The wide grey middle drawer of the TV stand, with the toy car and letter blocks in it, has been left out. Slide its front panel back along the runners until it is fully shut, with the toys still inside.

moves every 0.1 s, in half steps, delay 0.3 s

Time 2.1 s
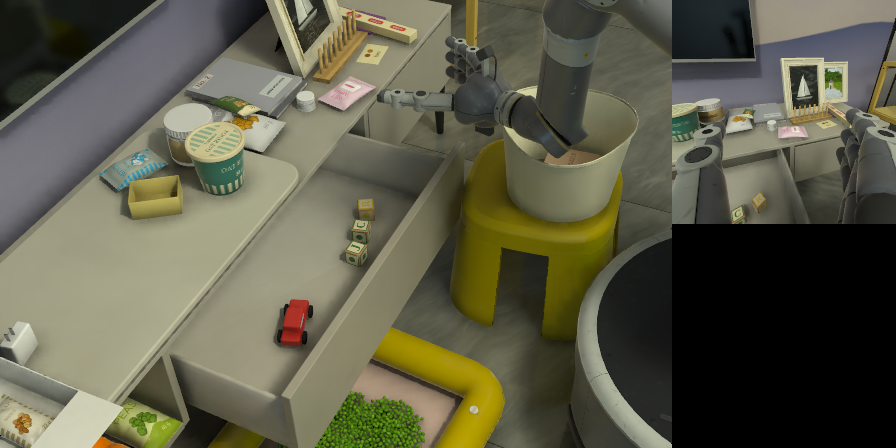C543 R520727593427507568569507573152t500408676i530590678m500590678r470590678e574631507

hold
R498506487494502498500
R492516464486506498500
R489526440476508495500
R490536426469512492500
R496542419467514492500
R501546416465512491500
R508546421465512491500
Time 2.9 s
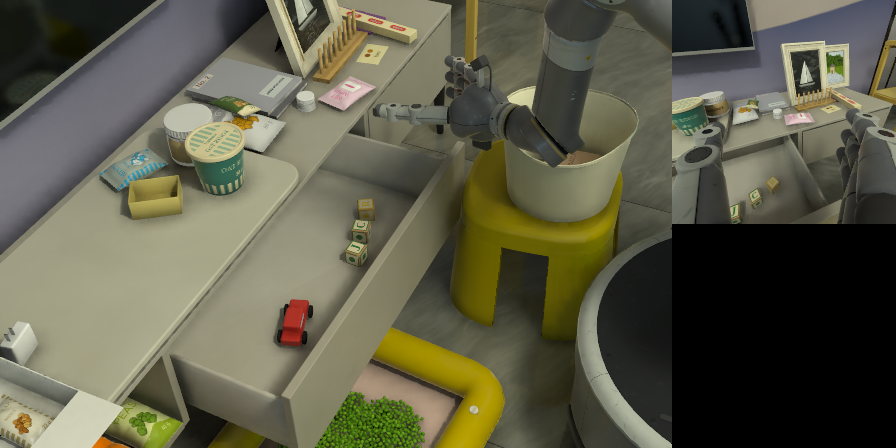C543 R518731583431518570572514568152t500408676i530590678m500590678r470590678e575628501

R514550423466512489500
R517552424465512491500
R523552427465514491500
R524554430465512491500
R527556433465512491500
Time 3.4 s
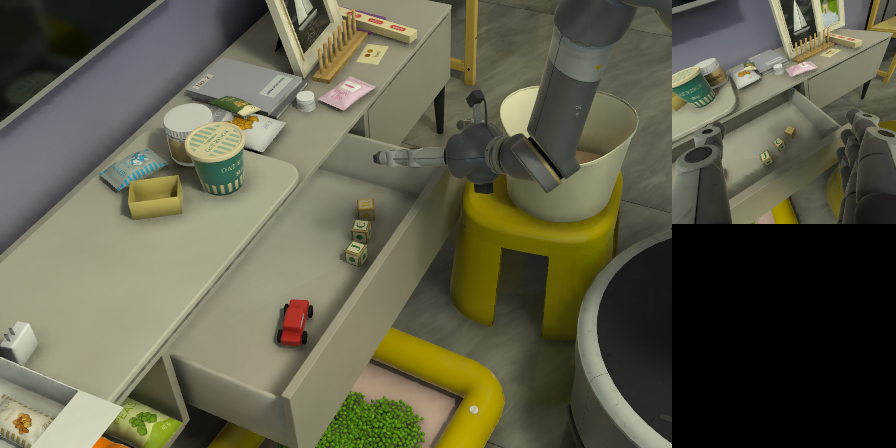C543 R521746560442546567581528551152t500408676i530590678m500590678r470590678e579620490

R530558436463512491500
R530558436463512491500
R531560441465512491500
R530564442466512489500
R525568445465512491500
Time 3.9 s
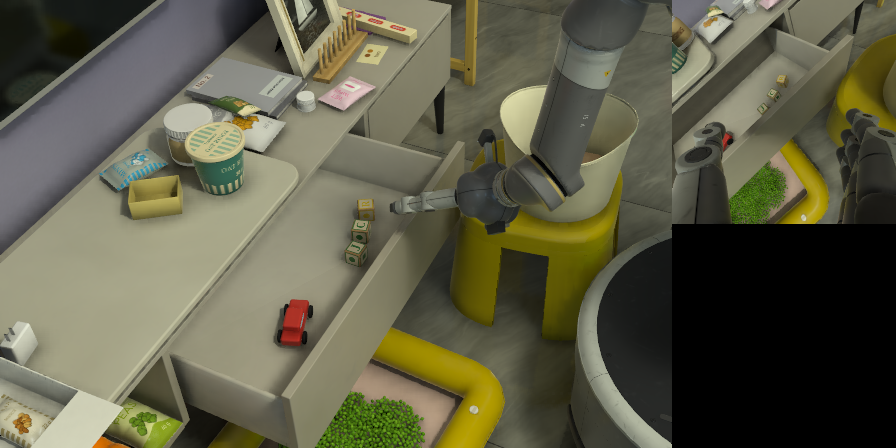C543 R528762541454571554589536529152t500408676i530590678m500590678r470590678e581618487

R516572448465512491500
R500566458467510492500
R481550473473508494500
R479530487482504497500
R489512496
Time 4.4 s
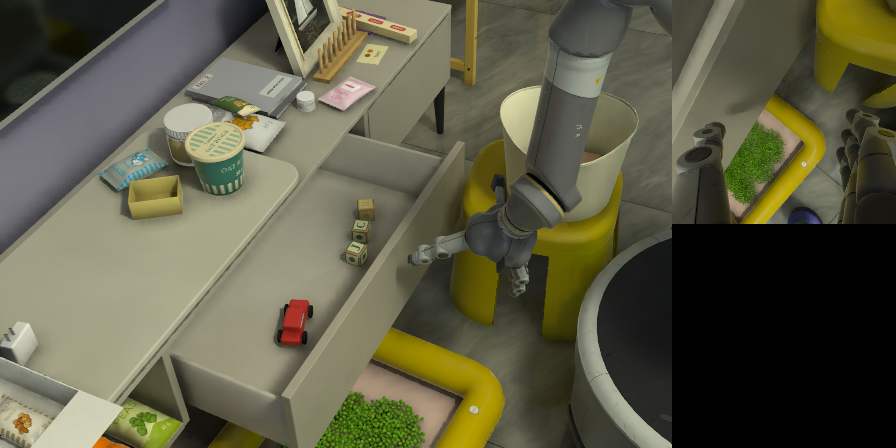C543 R535781525466588533594534506152t500408676i530590678m500590678r470590678e577622494

R497502501498500499500
hold
hold
R492498504
R482500509
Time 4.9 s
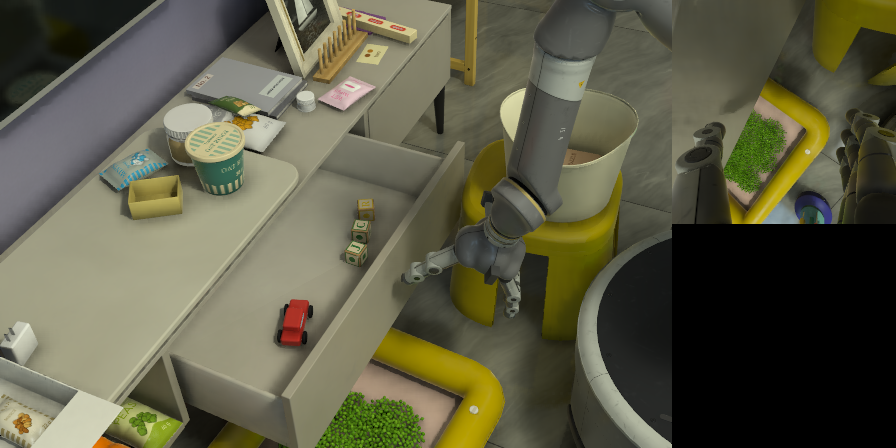C543 R532787521469592524595532499152t500408676i530590678m500590678r470590678e575627500

R477500514
R475500513501500503500
R470500516
R460500521
R447502528
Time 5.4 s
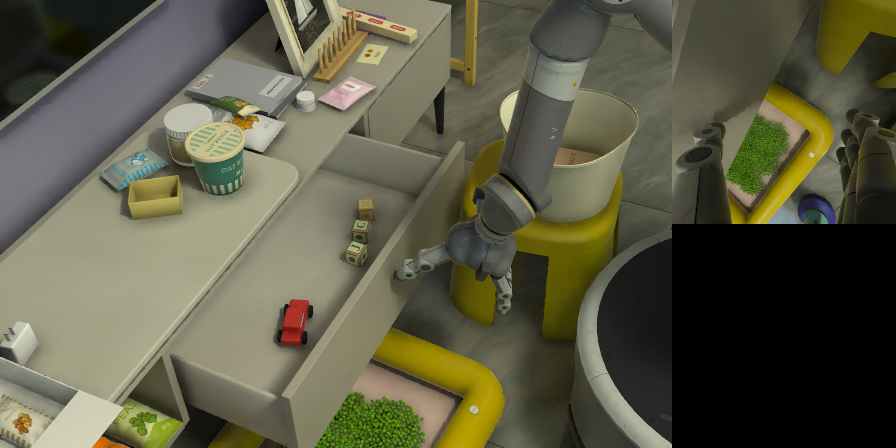C543 R529787523469592524595532499152t500408676i530590678m500590678r470590678e574628499

R437502535502502501500t500497499
R427502538501502503500
R424502541501502503500t500496498
R422502543
R420500542504502501500t500495498
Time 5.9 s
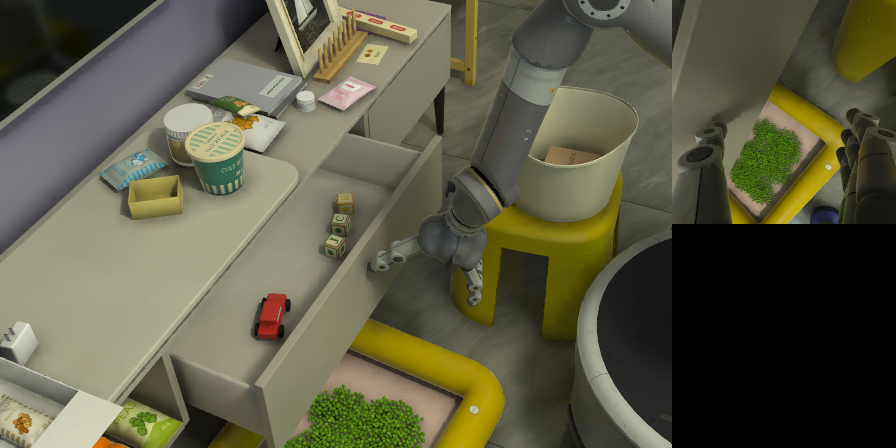C543 R515787530467591525594534500152t500409677i530590678m500590678r470590678e571632498

R422500543503502503500
R424500541t500496498
R432500537503500503500t500495497
R440500532
R451498524
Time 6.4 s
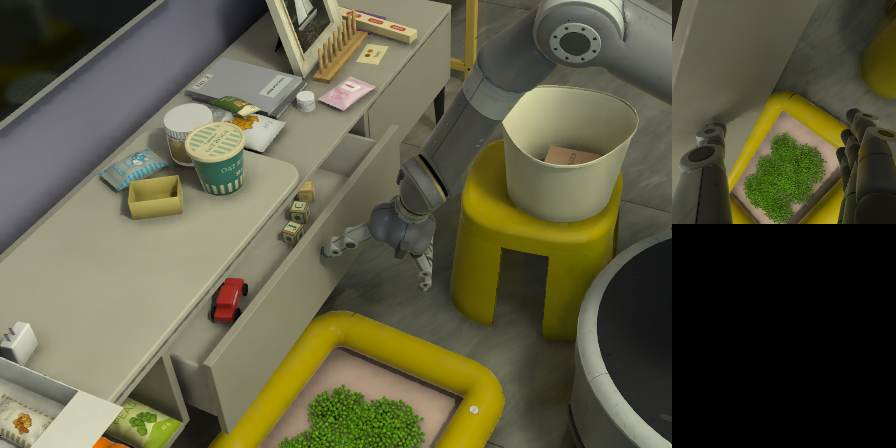C543 R494788542466590526594535500152t500408677i530590678m500590678r470590678e563642493

R460498521501502503500
R470498516t500495498
R480500511
R485498508
R487498509
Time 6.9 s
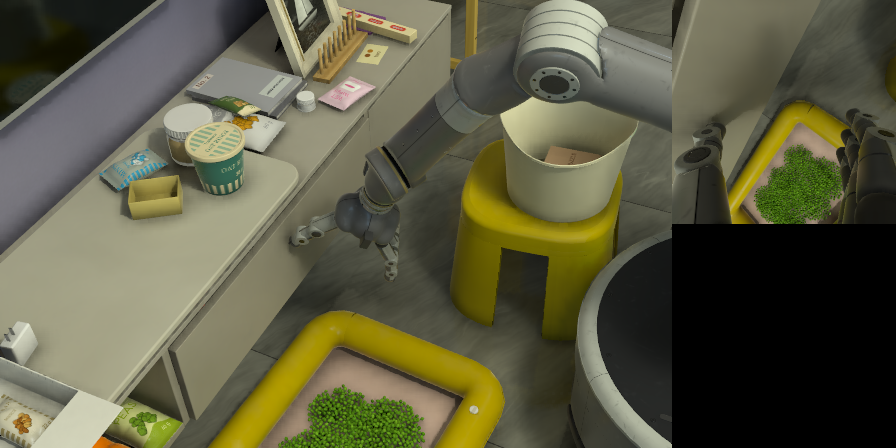C543 R480788549465590527593536501152t500408676i530590678m500590678r470590678e557652490

R487500509t500494497
R489500507500502500500t500492496
Rt500490495
Rt500488494
Rt500486494
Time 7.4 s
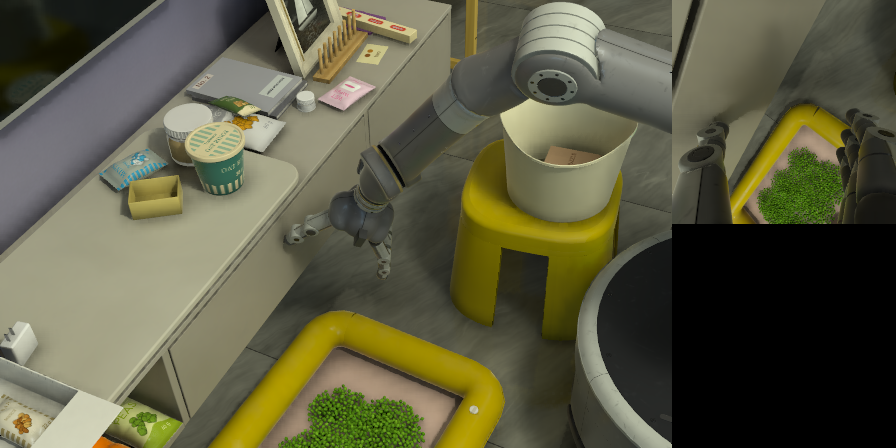C543 R478788550463589527592538502152t500412678i530590678m500590678r470590678e556654491

R509502499t500486494
R529498488t500485493
R552490474497504495500t500489494
R574484462497502495500t500501500
R578472457t500507503
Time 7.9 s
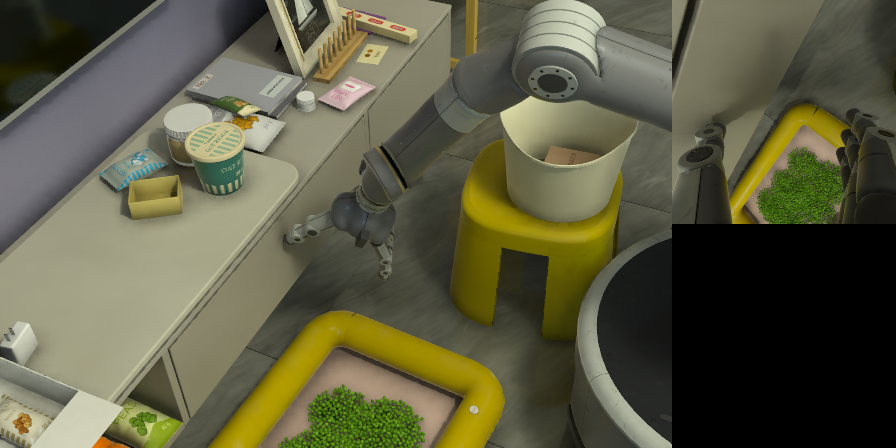C543 R479788550463589528592538502152t500408676i530590678m500590678r470590678e557653492

R577464461497500495500t500508504
R568464464
R553468472
R534478483
hold
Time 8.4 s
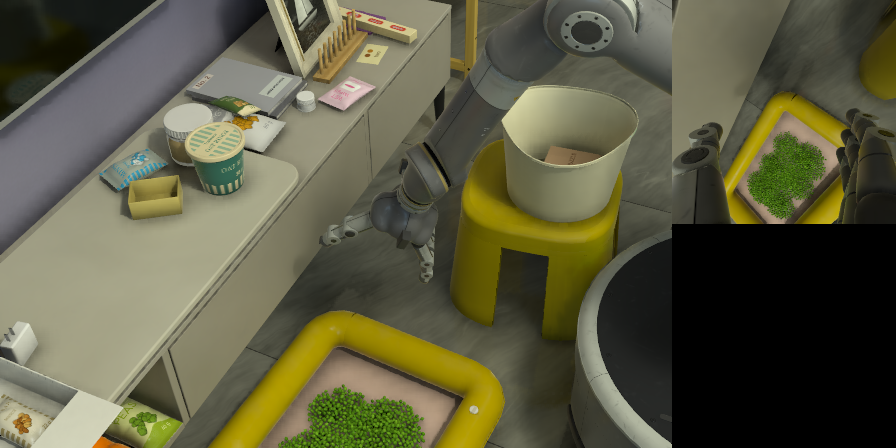C543 R499781539465590526593536501152t500405675i530590678m500590678r470590678e565637491

R503500497499500497500
hold
hold
hold
hold
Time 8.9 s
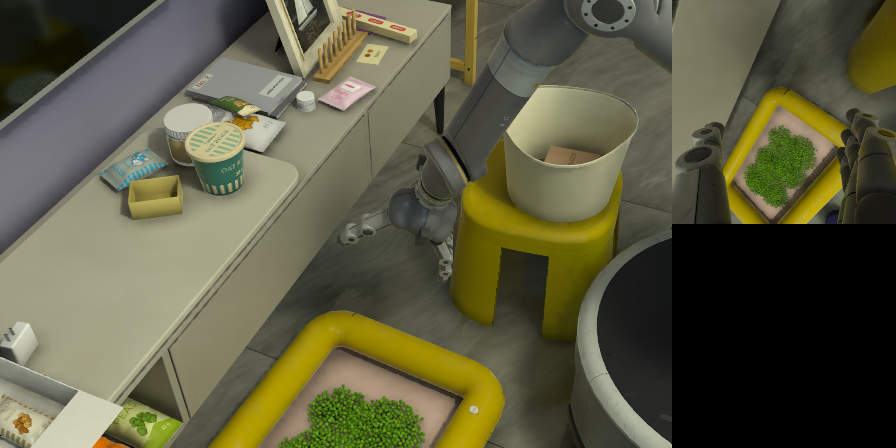C543 R505777536467591526594535500152t500407676i530590678m500590678r470590678e570630490

hold
hold
hold
hold
hold
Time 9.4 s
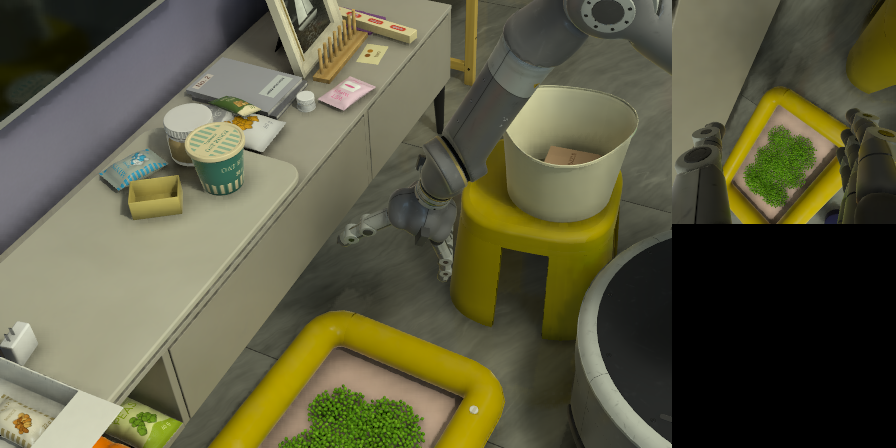C543 R505777536467591526594534500152t500407676i530590678m500590678r470590678e570630489

hold
hold
hold
hold
hold
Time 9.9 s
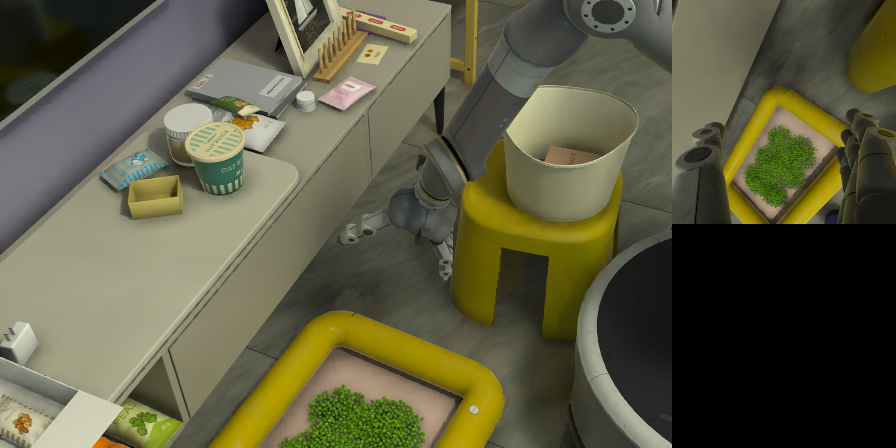C543 R505777536467591526594534500152t500407676i530590678m500590678r470590678e570630489

done
